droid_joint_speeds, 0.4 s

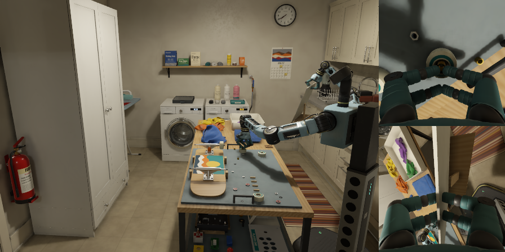R joints 118 67 -70 80 -85 111 -1, 483 -418 410, 42 13 -90, -86 -27 -44, 0, tips 19 -7 107, 19 6 108, -19 6 108, -19 -7 108. L joints 63 33 -54 66 61 -98 -157, 585 264 34, 0 0 -100, 100 -1 0, 3, tips 19 8 109, 19 -11 110, -19 -6 107, -19 6 107. Torso joints 689. Base. Camera -633 1809 738, 74 -62 -26, -65 -76 -1

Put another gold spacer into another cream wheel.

[0.00, 0.00, 0.00, 0.00, 0.00, 0.00, 0.00, 1.00, 0.000, 0.000, 0.000, 0.000, 0.000, 0.000, 0.000, 0.000, 0.000, 0.000, 0.000, 0.000, -0.01, -0.01, -0.01, -0.03, -0.01, 0.03, -0.02, 1.00, 0.000, 0.000, 0.000, 0.000, 0.000, 0.000, 0.000, 0.000, 0.000, 0.000, 0.000, 0.000, 0.000, 0.000, 0.000, 0.000]
